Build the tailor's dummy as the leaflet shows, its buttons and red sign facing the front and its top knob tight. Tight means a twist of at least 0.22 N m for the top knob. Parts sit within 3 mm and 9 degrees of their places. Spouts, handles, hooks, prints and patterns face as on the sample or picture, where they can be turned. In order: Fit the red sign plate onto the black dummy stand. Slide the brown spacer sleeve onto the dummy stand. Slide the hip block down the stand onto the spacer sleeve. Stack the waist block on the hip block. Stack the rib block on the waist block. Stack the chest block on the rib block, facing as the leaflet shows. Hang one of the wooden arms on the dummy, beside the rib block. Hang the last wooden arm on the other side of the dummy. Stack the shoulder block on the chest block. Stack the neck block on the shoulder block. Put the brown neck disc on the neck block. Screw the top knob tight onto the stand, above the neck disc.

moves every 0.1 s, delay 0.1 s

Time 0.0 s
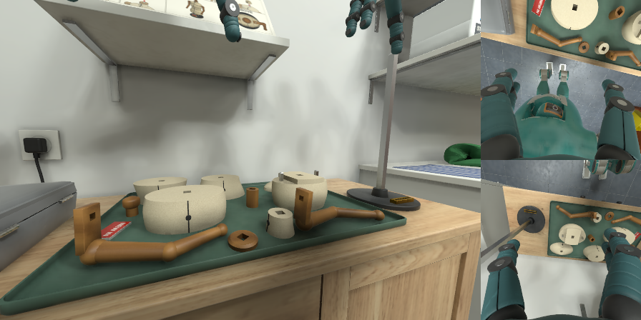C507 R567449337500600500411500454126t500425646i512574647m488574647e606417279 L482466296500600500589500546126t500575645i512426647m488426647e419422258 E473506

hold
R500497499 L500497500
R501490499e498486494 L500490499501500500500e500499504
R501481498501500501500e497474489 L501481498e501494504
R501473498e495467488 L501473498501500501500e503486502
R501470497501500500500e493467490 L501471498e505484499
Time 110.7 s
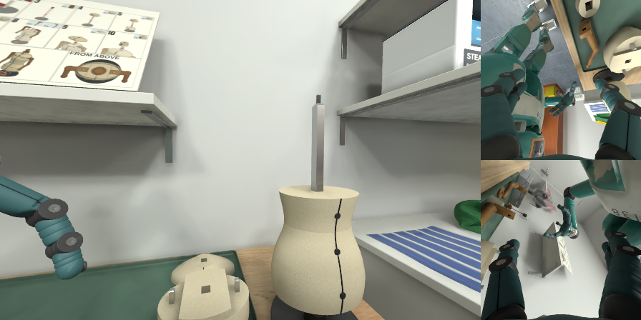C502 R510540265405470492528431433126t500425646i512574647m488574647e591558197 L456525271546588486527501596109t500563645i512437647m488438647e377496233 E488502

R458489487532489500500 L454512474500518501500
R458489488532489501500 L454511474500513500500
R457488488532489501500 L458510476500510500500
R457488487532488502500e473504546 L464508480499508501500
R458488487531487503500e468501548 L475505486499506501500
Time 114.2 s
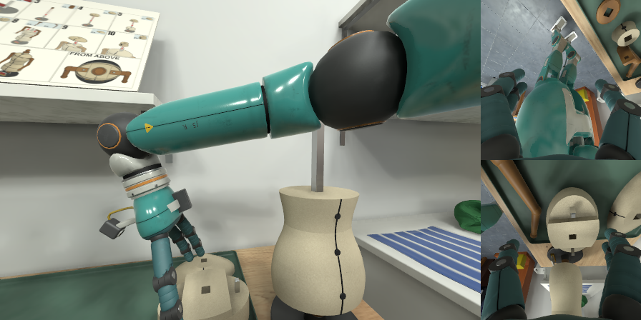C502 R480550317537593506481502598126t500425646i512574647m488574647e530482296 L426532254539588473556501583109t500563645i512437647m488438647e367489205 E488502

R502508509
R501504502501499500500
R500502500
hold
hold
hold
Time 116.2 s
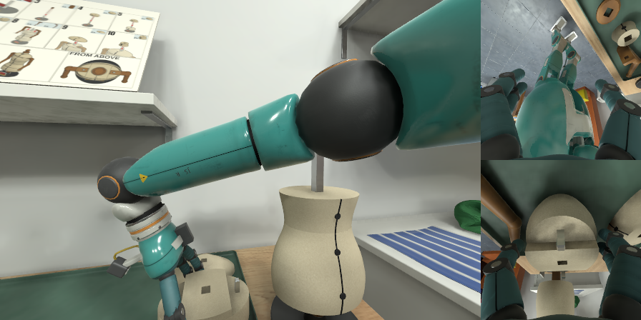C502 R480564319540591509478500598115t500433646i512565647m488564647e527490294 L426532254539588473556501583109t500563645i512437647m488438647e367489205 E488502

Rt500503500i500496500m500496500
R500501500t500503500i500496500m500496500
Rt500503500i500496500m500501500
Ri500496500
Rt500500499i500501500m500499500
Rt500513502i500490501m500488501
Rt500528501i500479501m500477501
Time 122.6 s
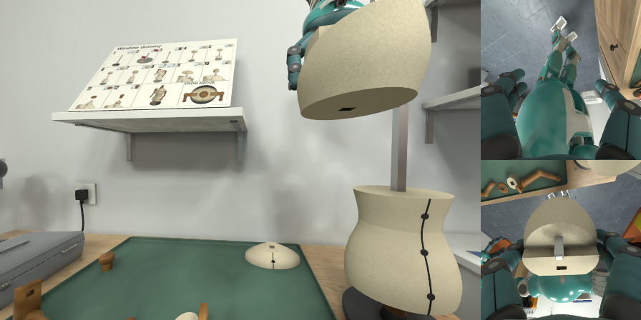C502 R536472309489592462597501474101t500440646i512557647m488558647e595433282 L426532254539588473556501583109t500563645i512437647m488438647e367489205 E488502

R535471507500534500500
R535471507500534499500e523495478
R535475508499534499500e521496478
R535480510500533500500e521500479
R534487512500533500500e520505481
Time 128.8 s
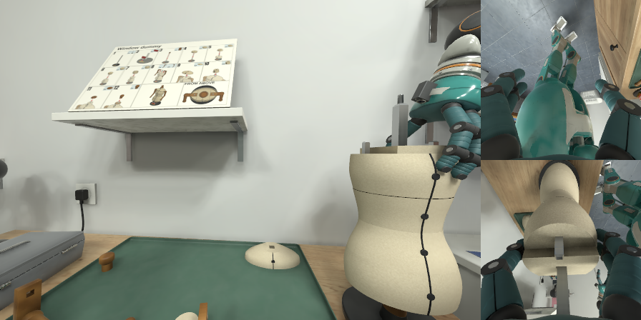C502 R576504324459591503493500400101t500440646i512558647m488559647e631449255 L426532254539588473556501583109t500563645i512437647m488438647e367489205 E488502

R500500500
hold
Rt500528501i500477501m500477501
Rt500510501i500492501m500492501
Rt500499500i500501500m500501500
R500499501t500498500i500502500m500502500
Rt500497500i500503500m500503500
Rt500497500i500504500m500504500
Rt500494500i500507500m500507500
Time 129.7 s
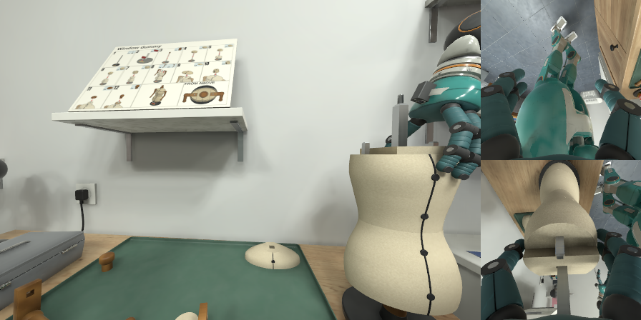C502 R576504324459591503493499400107t500437646i512561647m488562647e631449255 L426532254539588473556501583109t500563645i512437647m488438647e367489205 E488502

Rt500496500i500505500m500504500
Rt500498500i500502500m500501500
Rt500501500 L501500501t500495501i500504500m500504500
R501498499 L504501504t500487501i500512500m500512500
R502494499 L509502508501499501500t500488500m500512500
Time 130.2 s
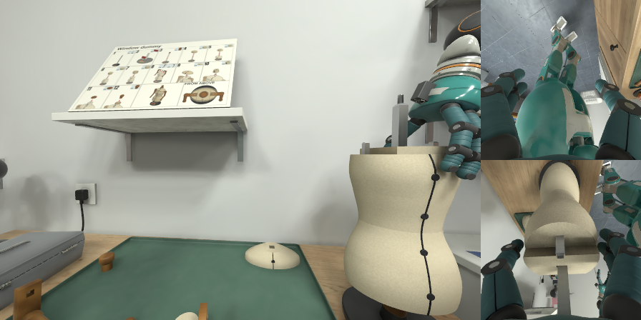C502 R576504324459591502493499400117t500432646i512566647m488566647e631449255 L426532255539588473556501583104t500561645i512439647m488440647e367489206 E488502

R504487500 L519504515502497502500i500511500m500512500
R507480499 L528507522502495502500t500496500i500512500m500512500
R510473496 L536509529503494503500t500497500i500512500m500512500
R512469491 L540510533503492504500t500495500i500512500m500512500
R513469482500499500500 L543511533504490505500t500492500i500512500m500512500
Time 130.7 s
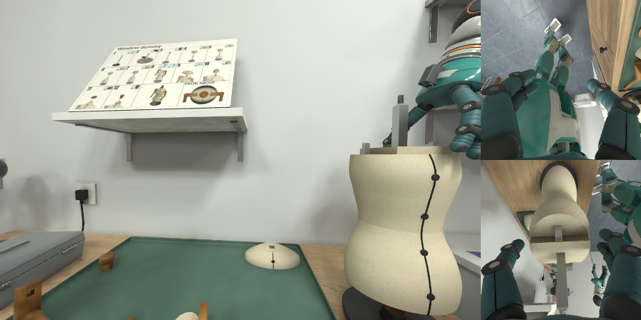C502 R579494322459591503493500400116t500433646i512566647m488566647e633449252 L440535266537591479550500587074t500550646i512458647m488459647e373498224 E488502

R514472473500497500500 L544513532505489506500t500491500i500512500m500512500
R515483464500495499500 L544513531505489506500t500491500i500511500m500510500
R515496460500492499500 L544512531504489506500t500489500i500505500m500505500
R515509459499487500500 L544512531504488507500t500488500i500504500m500503500
R515520459499483500500 L544513532504487508500t500499500
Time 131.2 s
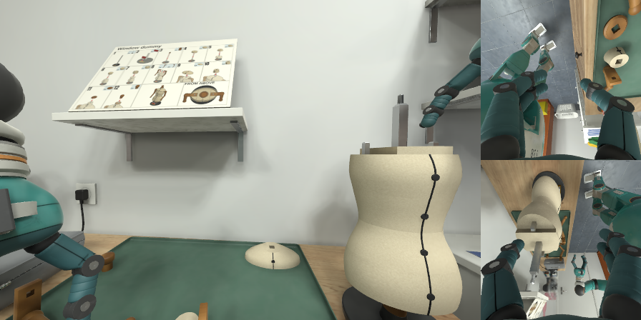C502 R586484308460592500500500400116t500433646i512566647m488566647e638454242 L461542282530595490534499594049t500538646i512472647m488472647e386504243 E488502

R515528460499480500500e510524474 L543514532504486508500t500493498i500509498m500508498
R515531462500477500500e507524478 L543514532504486508500t500496500i500501500m500501500
R514534464500474500500e505521479 L542514532503485509500t500492499i500504499m500504499
R513537466499473500500 L542516532503485510500t500485497i500509498m500509498
R512538468500476500500e502510478 L542517531503486510500t500499500i500499500m500499500
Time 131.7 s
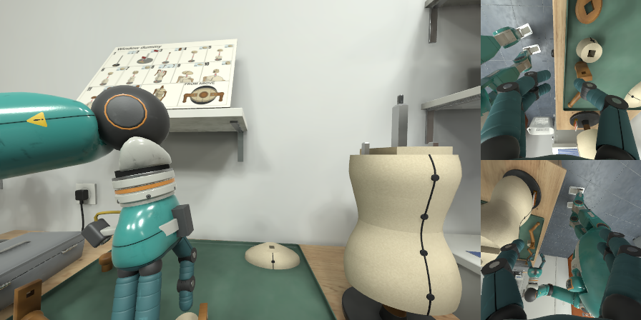C502 R594499286463592485538500407116t500433646i512566647m488566647e642466228 L484549299516599501509497600035t500528645i512476646m488476646e410505263 E488502

R511541470500481500500e501504475 L540520528502487509500t500503501i500495501m500495501
R510543472500487500500e500501472 L534520522501489507500
R509544475500493499500e498497474 L526520515501491504500m500496501
R508539478500496499500e497498477 L515516509501495502500
R506532482500497500500e498497481 L506510505500498501500
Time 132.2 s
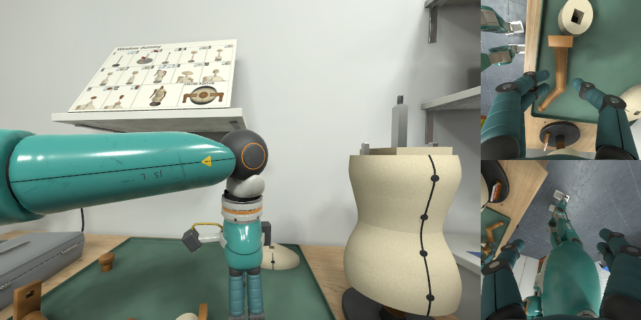C502 R600521270469591474564500423116t500433646i512566647m488566647e643469215 L503560313500600505488495599035t500527645i512474647m488474646e437505272 E488502

R504523487e498495489
R502514492e498494495 L500500500
R501507497 L500502499500500500500
hold
hold
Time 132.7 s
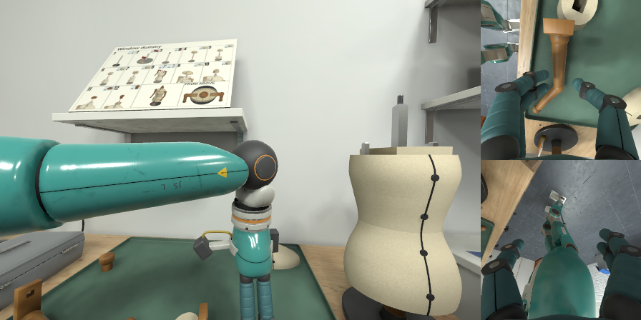C502 R602532264470591472566499425116t500433646i512566647m488566647e642467209 L504562314498600505486495599036t500527645i512474647m488474647e441505273 E488502

hold
L500503499
L500507499501501500500
R500500500 L501513499
L501517499
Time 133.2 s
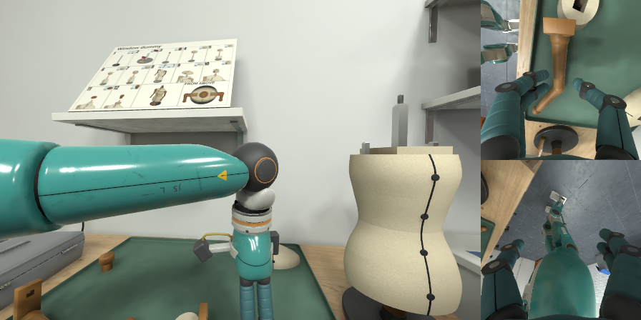C502 R602532264470591473566500425116t500433646i512566647m488566647e642467209 L504564313498600506486494599036t500527645i512474647m488474647e440506272 E488502

L501518499500501500500
L500516499
L500510500
L500506500
hold
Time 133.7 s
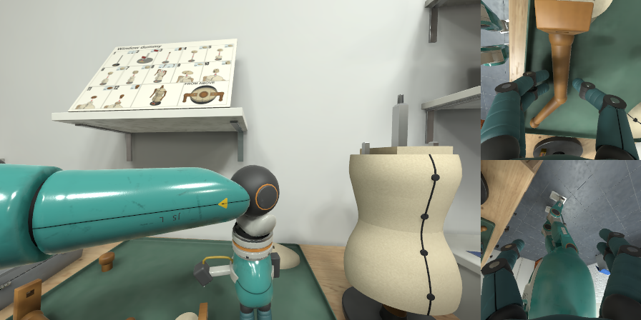C502 R602532264470591473566500425116t500433646i512566647m488566647e642467209 L505572313498600506487494599036t500527645i512474647m488474647e441510271 E488502

hold
hold
Lt500495500i500505500m500505500
hold
Li500505500m500505500
Lt500496500i500505500m500505500
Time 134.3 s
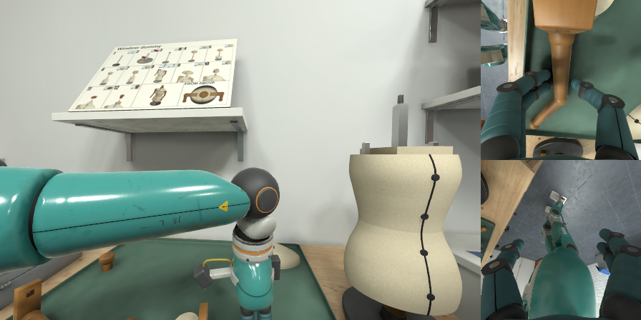C502 R602532264470591473566500425116t500433646i512566647m488566647e642467209 L505572313498600506487493599029t500524645i512477647m488477647e441510271 E488502

Lt500496500i500505500m500505500
Lt500496500i500505500m500505500
Lt500501500i500501500m500505500
Lt500494498i500505498m500505498
Lt500481492i500514494m500513494
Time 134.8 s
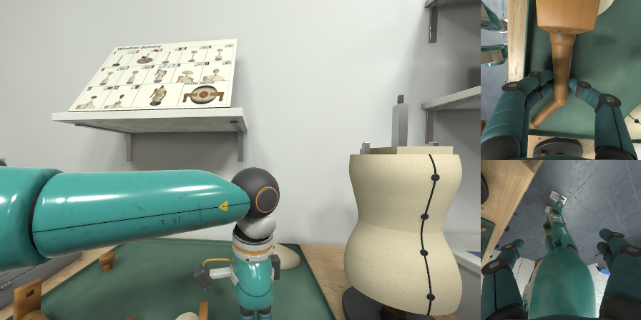C502 R602532264470591473566500425116t500433646i512566647m488566647e642467209 L505572313498600506487493599022t500521646i512481647m488483647e441510271 E488502

Lt500470485i500522490m500521490
Lt500469483i500524489m500523489
hold
hold
R496498502t500508500i500492500m500492500 L501499500
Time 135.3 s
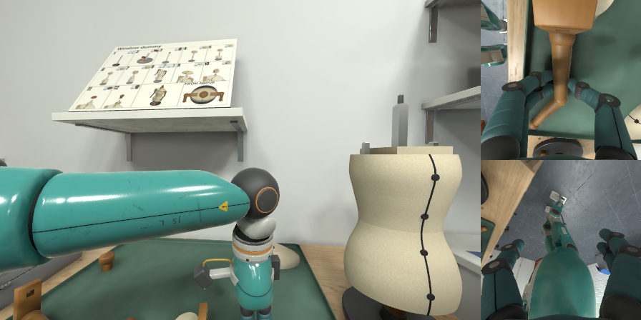C502 R602532264470591473566500425116t500433646i512566647m488566647e642467209 L505572313498600506487493599018t500518644i512483646m488483646e441510271 E488502

R491495505499501501500t500512500i500488500m500488500 L503497500m500524489
R483491510499503501500i500488500m500488500 L504492500500501500500
R475487515498505502500t500507500i500489500m500488500 L504488499500502501500
R467482519498507503500t500504500i500488500m500488500 L503483499500508502500
R462480522498508504500t500505500i500488500m500488500 L503481498499514504500
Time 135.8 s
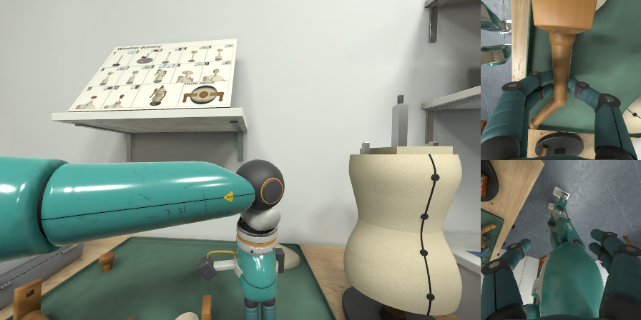C502 R594528269466590473562499422089t500445646i512551647m488551647e642465215 L506568313498600506490493599018t500518644i512483646m488483646e442508272 E488502

R459479523497508504500t500506500i500488500m500488500 L502480497500521506500
R459478524497508504500t500508500i500488500m500488500 L502481496501527508500
R459478524498508505500t500509500i500490500m500490500 L502482495501531509500
R460478523498508505500t500509500i500495500m500495500 L502482495502532509500
R460478523498508505500t500509500i500496500m500497500 L502482494503532509500
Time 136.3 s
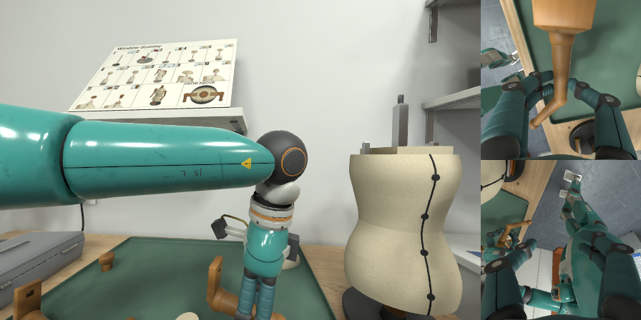C502 R571516281456586474550499413062t500455646i512535647m488534647e641458234 L507558311488599511536494593018t500518644i512483646m488483646e445499274 E488502

R459478523498508504500t500510500i500498500 L501483494504532508500
R459479523499508504500t500507499i500492499m500492499 L501483495506532507500e494487502
R460479524499508505500t500503500i500499500m500499500 L500483495507532507500
R460478523499508505500t500507499i500496499m500496499e483485527 L500483494507532506500
R460478523499508505500t500502500i500503500m500503500e481484527 L501483494507532505500
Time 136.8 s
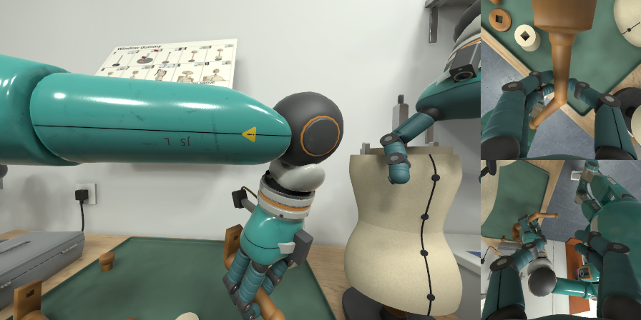C502 R549504294446582479537500407047t500465645i512530646m488530646e634452252 L508549308486595529583495555018t500518644i512483646m488484646e443491276 E488502

R460480522499508505500e481486525 L500482494508532504500
R462485520499508504500e481489524 L500483494508532503500
R468489515499506503500t500499500e484491519 L499483495509532502500
R475494510500504503500e487494514 L499483495509532501500
R485499506500503502500 L499483495509532499500
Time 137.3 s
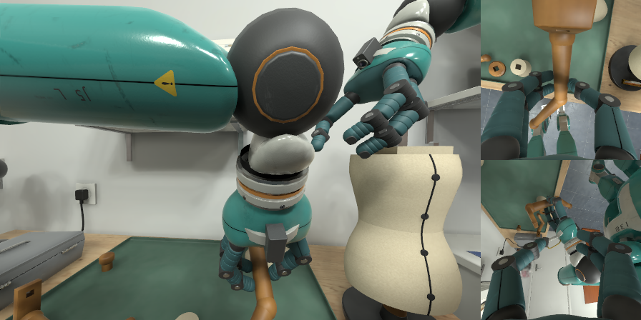C502 R529496304439578484525499403047t500467645i512532646m488532646e623444265 L508540306504588548600497497018t500518644i512483646m488484646e432482276 E488502

R492501502 L499482495509533498500
R497502500 L499484495509533497500
L499484496509532497500
L499483496508532496500e464491482
L499483496507532495500e465489480
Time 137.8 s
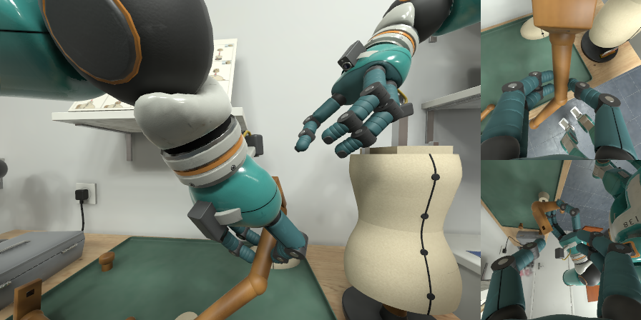C502 R526496305438577485523500403048t500467645i512532646m488532646e621443267 L508530303538578549581498441018t500518644i512483646m488484646e413478270 E488502

L499484497506532494500e469489480
L499486497505532493500e475490483
L499486498504529493500
L500487499504525493500
L501489499503518495500
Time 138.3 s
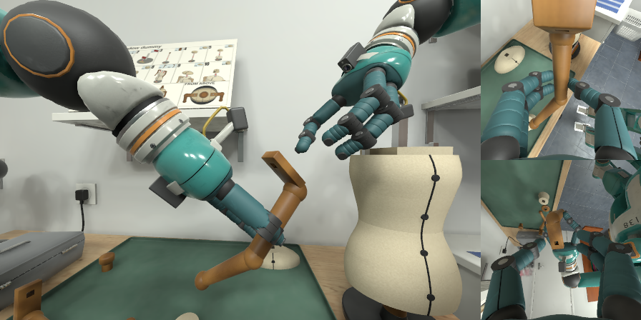C502 R526496305438577485523500403048t500467645i512532646m488532646e621444267 L508522301568568526537499407018t500518644i512483646m488483646e399473260 E488502

L500493499501512497500
L500497499501506498500
hold
L500500500500501500500
L500500500
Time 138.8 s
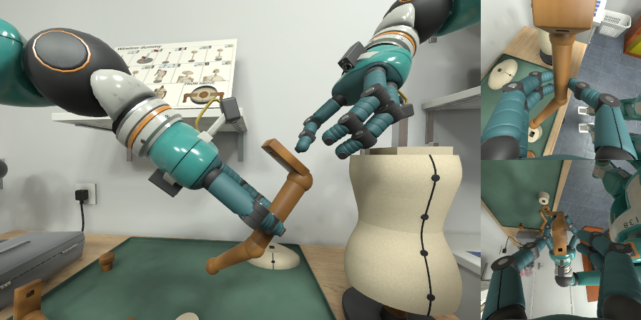C502 R526496305438577485523500403048t500467645i512532646m488532646e621444267 L509520301575564517523500403018t500518644i512483646m488483646e397475259 E488502

hold
hold
hold
R498503500
R495505501499500500500
R491509501
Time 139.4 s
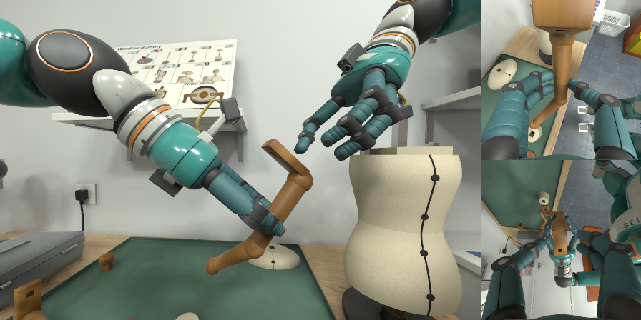C502 R525497305438577485523500403048t500467645i512532646m488532646e621444267 L509520301575564517522499402018t500518644i512483646m488483646e397476259 E488502

R488513501499500500500
R488514499499500500500
R489513498 Lt500471485
R492509498
R496505499
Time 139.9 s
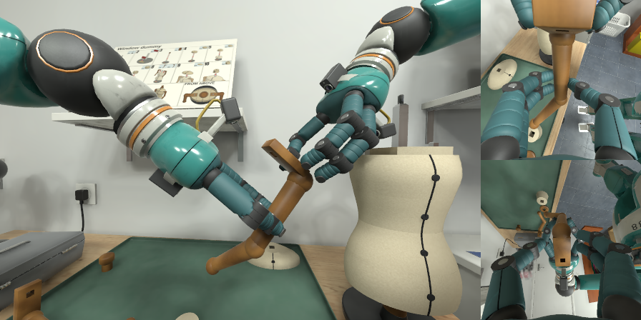C502 R519504305438577484523498403048t500467645i512532646m488532646e617444273 L509520301575564517522499402018t500518644i512483646m488484646e397476259 E488502

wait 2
R500500500
hold
Rt500504500i500496500m500496500
Rt500505500
Ri500496500m500496500
Rt500505500i500495500m500496500
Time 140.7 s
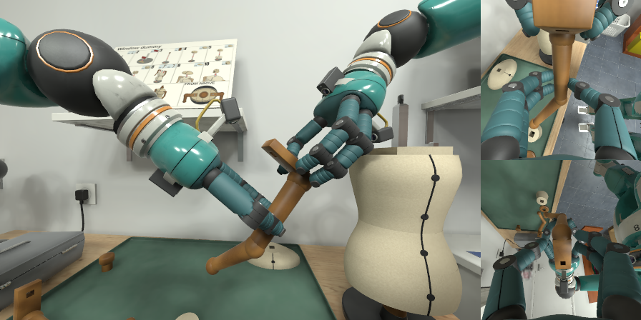C502 R519504305438577484523498403041t500471645i512529646m488529646e616444273 L509520301575564517522499402018t500518644i512483646m488484646e397476259 E488502

Rt500505500m500496500
Rt500505500i500496500m500496500
Rt500505500i500496500m500496500
Rt500505500i500496500m500496500
Rt500504500i500496500m500496500
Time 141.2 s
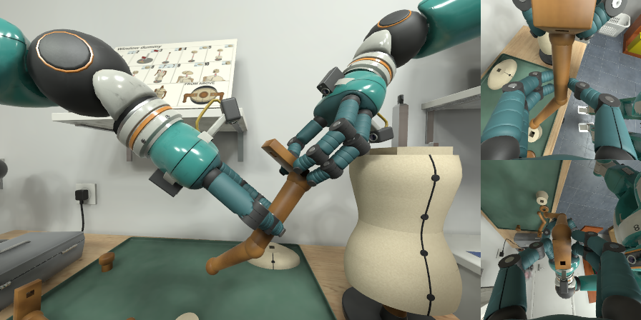C502 R519504305438577484523498403028t500478645i512523646m488523646e616444273 L509520301575564517522499402018t500518644i512483646m488484646e397476259 E488502

Rt500504500i500501500m500496500
Rt500501500i500499500m500501500
Rt500512495i500490497m500492497
Rt500523489i500480493m500482493
Rt500531483i500474489m500475490
Rt500529484i500475490
hold
R500500500
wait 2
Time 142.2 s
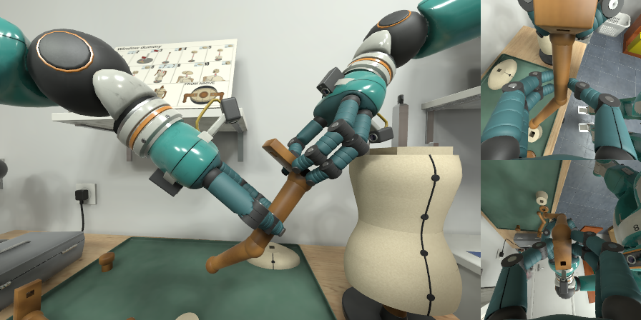C502 R519504305438577484523498403022t500482644i512522646m488521646e616444273 L509520301575564517522500402018t500518644i512483646m488483646e397476259 E488502

Lt500485494i500513495m500513495
Lt500499500i500501500m500501500
Lt500501500i500499500m500499500
Lt500502500i500497500m500498500
Lt500503500i500497500m500497500
Lt500508500i500492500m500491500
Lt500509500i500491500m500489500
Li500493500m500492500
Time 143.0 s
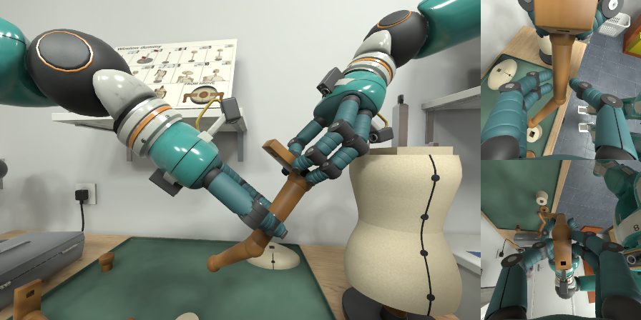C502 R519504305438577484523498403022t500482644i512522646m488521646e616444273 L509520301575564517522499402028t500523645i512478646m488478647e397476259 E488502

hold
Lt500502501m500499500
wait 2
L498498499
L495495499
L488490497500499500500
